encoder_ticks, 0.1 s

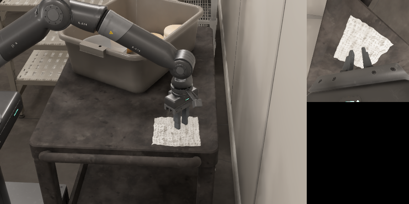R joints -5 51 -13 68 11 63 34, 770 -20 863, 0 0 -100, -67 -75 0, 24. Camera 795 -1216 1781, -8 82 -57, 100 8 -2
1987,2625,1904,2818,2170,2761,2437,24

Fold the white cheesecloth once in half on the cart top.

2013,2640,1927,2782,2151,2778,2338,24
